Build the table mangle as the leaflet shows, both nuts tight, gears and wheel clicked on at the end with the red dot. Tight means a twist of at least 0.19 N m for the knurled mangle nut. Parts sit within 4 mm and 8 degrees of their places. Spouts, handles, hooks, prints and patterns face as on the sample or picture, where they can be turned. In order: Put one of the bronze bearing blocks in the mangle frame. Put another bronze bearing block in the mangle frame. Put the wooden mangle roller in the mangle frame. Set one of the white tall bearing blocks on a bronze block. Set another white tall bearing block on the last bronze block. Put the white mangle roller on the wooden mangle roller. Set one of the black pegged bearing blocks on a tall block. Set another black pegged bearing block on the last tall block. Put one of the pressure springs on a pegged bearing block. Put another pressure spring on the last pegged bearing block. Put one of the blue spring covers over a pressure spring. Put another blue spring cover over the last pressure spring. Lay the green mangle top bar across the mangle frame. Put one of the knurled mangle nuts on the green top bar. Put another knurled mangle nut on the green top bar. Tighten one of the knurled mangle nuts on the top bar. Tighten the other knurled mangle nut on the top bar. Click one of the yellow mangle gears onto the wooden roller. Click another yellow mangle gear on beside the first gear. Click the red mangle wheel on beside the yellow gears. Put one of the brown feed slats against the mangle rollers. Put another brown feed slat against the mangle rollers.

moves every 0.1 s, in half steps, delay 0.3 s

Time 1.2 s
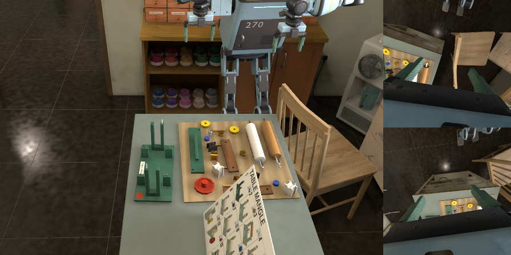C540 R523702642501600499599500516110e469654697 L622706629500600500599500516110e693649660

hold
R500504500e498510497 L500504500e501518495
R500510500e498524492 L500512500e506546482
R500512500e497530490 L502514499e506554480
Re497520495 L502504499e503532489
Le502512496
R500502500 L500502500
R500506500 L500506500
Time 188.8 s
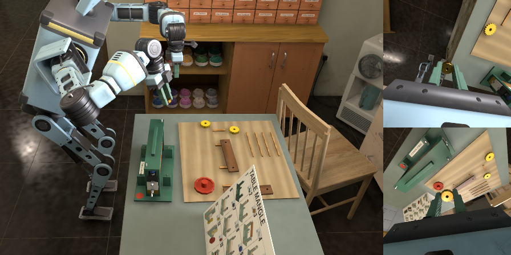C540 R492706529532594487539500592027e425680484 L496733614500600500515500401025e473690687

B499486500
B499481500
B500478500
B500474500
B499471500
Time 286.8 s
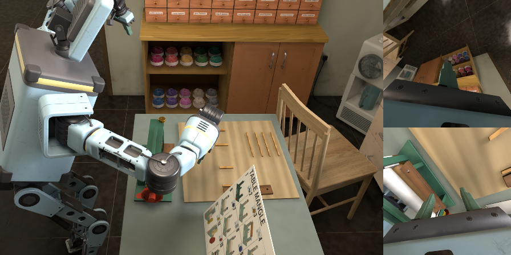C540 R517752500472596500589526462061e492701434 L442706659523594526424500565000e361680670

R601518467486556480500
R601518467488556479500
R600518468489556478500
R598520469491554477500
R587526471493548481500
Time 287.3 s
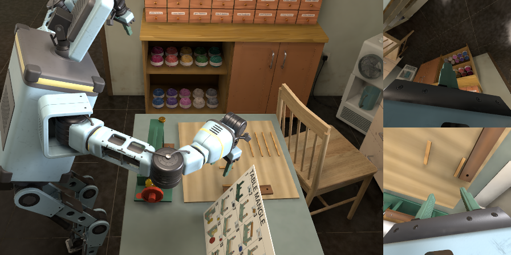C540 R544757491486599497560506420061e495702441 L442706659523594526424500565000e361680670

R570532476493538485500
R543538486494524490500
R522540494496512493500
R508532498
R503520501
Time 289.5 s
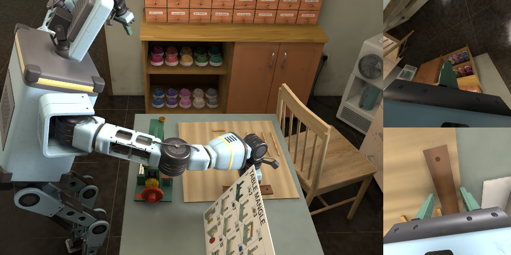C540 R571776483502600491511491401061e500709458 L442706659523594526424500565000e361680670

R500500500500500500460
R500500500500500500460
R500500500500500500460
R500500500500500500490
R500500500500500500490
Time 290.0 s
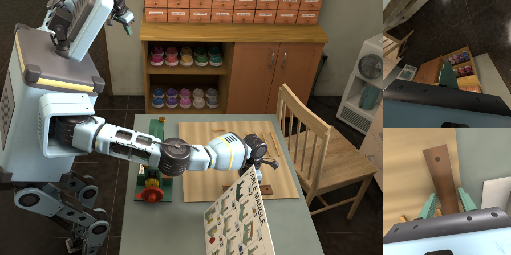C540 R571776483502600491511491401045e500709459 L442706659523594526424500565000e361680670

R500500500500500500490
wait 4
R500488500
R500474500
R498450501
R493434504500494500500
R480424514501476497500
R464428526502458496500
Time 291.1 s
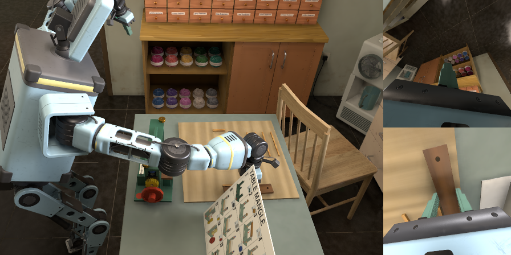C540 R571774483502600491511491401041e500708458 L442706659522594526424500565000e361680670

R454440532503448493500e484472439
R451452534502444492500e484476447
R452460536500444493500e483482456
R453460535500444493500
R455464534498448492500
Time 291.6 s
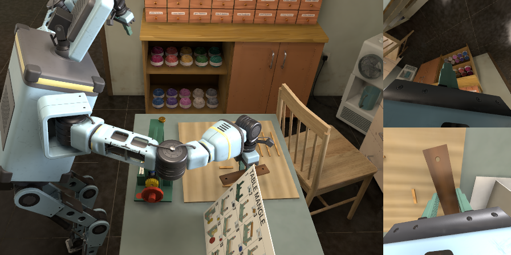C540 R564755488508599494537491408041e498700445 L442706659523594526424500565000e361680670

R461466528498456492500
R473476521500468496500
R484486512501480497500
R492494507
R498498501500498500500
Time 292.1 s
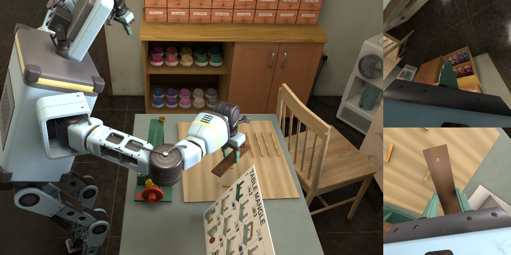C540 R552745496519598499575485436041e494696436 L442706659523594526424500565000e361680670

R500500500
hold
B499500499
B493499489
B481499473
B468498455
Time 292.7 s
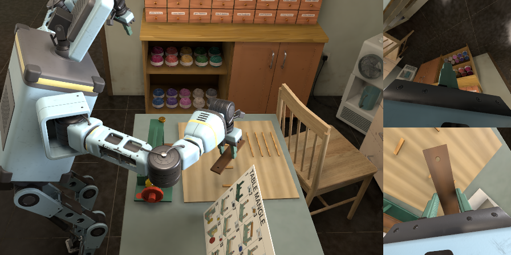C540 R550743498520598501581484443041e493695435 L442706659523594526424500565000e361680670

B459498443
B456498440
B459498444
B468498455
B481499472
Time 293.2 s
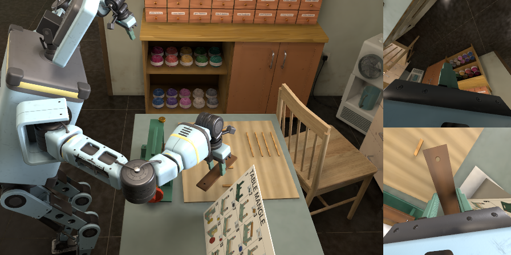C540 R535743472520598498573484434041e471695417 L447706645525594523432500573000e368680666

hold
hold
hold
hold
hold
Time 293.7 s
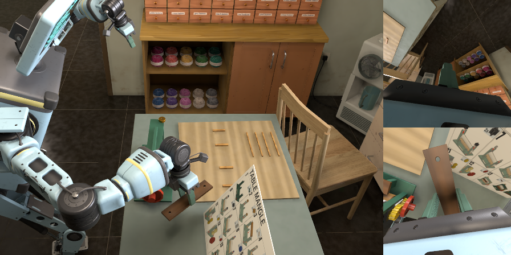C540 R512743444520598496563484424041e442695399 L449705628529594520443500582000e374680660

hold
hold
hold
hold
hold
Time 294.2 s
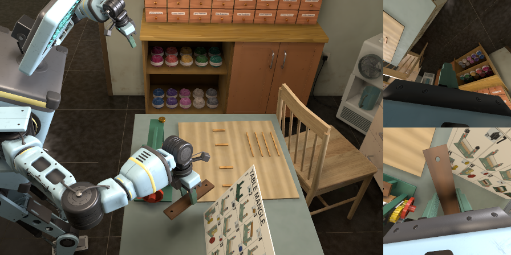C540 R514743445520598496564484425041e443695399 L450706629528594520443500582000e374680660

R494492509500496500500
R485482518499492498500
R471464534498486497500
R457448549495480496500
R442436566495474496500
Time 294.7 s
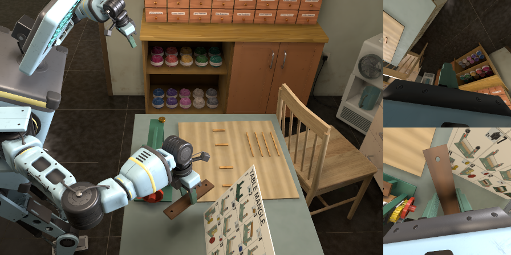C540 R513743446520598496564484425041e443695399 L450706629528594520443500582000e374680660

R430436577494470494500
R421442583494468494500
R415450587492466495500
R410464587491466494500e524474532
R407476586491466494500e528474539
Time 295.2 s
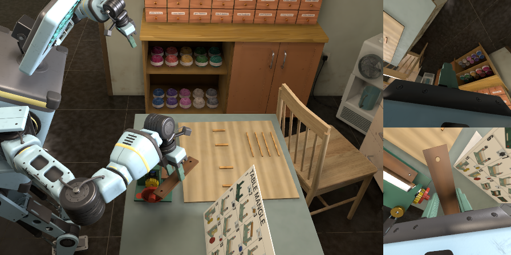C540 R500729461525597496577477440041e444691400 L450706629528594520443500582000e374680660

R405490586491468494500e533480548
R402500585491468494500e536468563
R400506586492468495500e537460576
R403514582492470495500e538466589
R421526571492474495500e529462587
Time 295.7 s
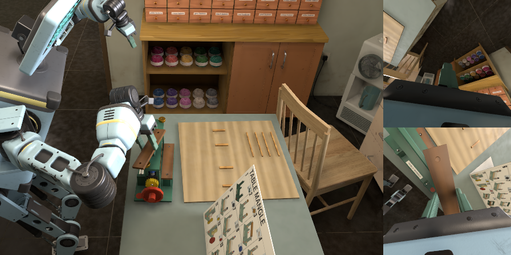C540 R476720483533594498589468469041e451685409 L450706629528594520443500582000e374680660

R448542557495478496500e521478574
R486564539496484498500e518516545
R517584520499490498500e512546521
R533584508e507556500
R538576501e502552492
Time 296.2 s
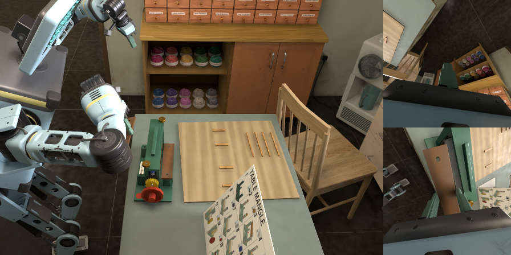C540 R453726503539592500592461495041e459675431 L450706629528594520443500582000e374680660

R535564500500500500500e501538490
R528554500
R523542500
R519532500
R514524501
